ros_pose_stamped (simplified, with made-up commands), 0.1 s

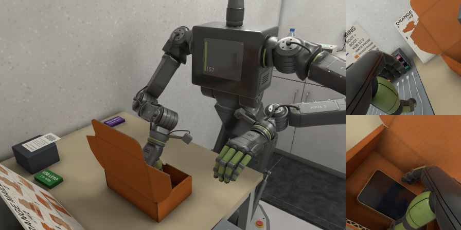R 513 -10 817, 1 0 -100, 100 -3 1, 90, tips 15 -5 124, 24 98 126, 6 102 125, -10 40 64, -21 39 58. L 459 225 941, 52 -10 -85, -83 16 -53, 52, tips 15 -14 124, 21 -80 125, 4 -81 125, -12 -81 122, -27 -83 109. Base. Camera 985 472 1402, -70 -56 -44, -62 79 -2
right_pose: {position: {x: 0.5129, y: -0.0097, z: 0.8173}, orientation: {x: 0.718, y: 0.696, z: 0.004, w: 0.002}}
right_gripper: {position: 0.0904}
right_thumb: {thumb_x: 0.0152, thumb_y: -0.0051, thumb_z: 0.1245}
right_index: {index_x: 0.0235, index_y: 0.0983, index_z: 0.1257}
right_middle: {middle_x: 0.0065, middle_y: 0.1024, middle_z: 0.1251}
right_ring: {ring_x: -0.0098, ring_y: 0.0402, ring_z: 0.0642}
right_little: {little_x: -0.0215, little_y: 0.0391, little_z: 0.0575}
left_pose: {position: {x: 0.4590, y: 0.2246, z: 0.9405}, orientation: {x: -0.614, y: 0.739, z: -0.213, w: 0.177}}
left_gripper: {position: 0.0519}
left_thumb: {thumb_x: 0.0147, thumb_y: -0.0136, thumb_z: 0.1238}
left_index: {index_x: 0.0209, index_y: -0.0803, index_z: 0.1251}
left_middle: {middle_x: 0.0035, middle_y: -0.0807, middle_z: 0.1251}
left_ring: {ring_x: -0.0121, ring_y: -0.0808, ring_z: 0.1217}
left_little: {little_x: -0.0272, little_y: -0.0832, little_z: 0.1089}
base: {forward: 0.0000, left: 0.0000, turn_left: 0.000}

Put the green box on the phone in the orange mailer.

right_pose: {position: {x: 0.5118, y: -0.0099, z: 0.8227}, orientation: {x: 0.718, y: 0.696, z: 0.004, w: 0.002}}
right_gripper: {position: 0.0889}
right_thumb: {thumb_x: 0.0148, thumb_y: -0.0060, thumb_z: 0.1244}
right_middle: {middle_x: 0.0064, middle_y: 0.0990, middle_z: 0.1252}
right_ring: {ring_x: -0.0098, ring_y: 0.0404, ring_z: 0.0649}
right_little: {little_x: -0.0215, little_y: 0.0391, little_z: 0.0594}
left_pose: {position: {x: 0.4590, y: 0.2245, z: 0.9405}, orientation: {x: -0.614, y: 0.739, z: -0.213, w: 0.177}}
left_thumb: {thumb_x: 0.0148, thumb_y: -0.0141, thumb_z: 0.1239}
left_index: {index_x: 0.0212, index_y: -0.0796, index_z: 0.1251}
left_middle: {middle_x: 0.0036, middle_y: -0.0808, middle_z: 0.1250}
left_ring: {ring_x: -0.0121, ring_y: -0.0806, ring_z: 0.1217}
left_little: {little_x: -0.0273, little_y: -0.0832, little_z: 0.1089}
